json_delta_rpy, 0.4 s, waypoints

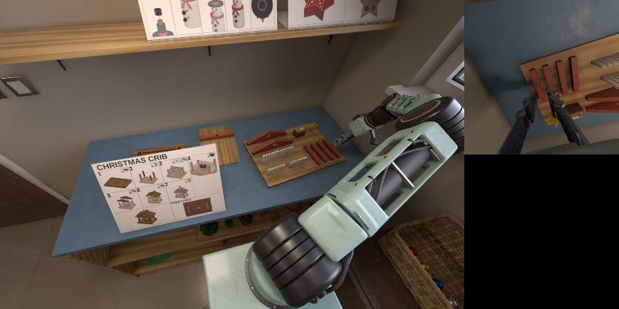R 460 -537 110, 31 6 -95, -9 100 3, 26. Base. Head -14 51. Camera -7 117 770, 61 -15 -78, -24 -97 0

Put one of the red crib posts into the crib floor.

{"arm": {"position": {"x": 5.7, "y": -10.6, "z": -17.7}, "rotation": {"roll": -2.0, "pitch": -2.4, "yaw": 1.1}}, "base": {"forward": -0.1, "left": 0.0, "turn_left": 0.0}, "head": {"pan": 0.1, "tilt": -0.2}}
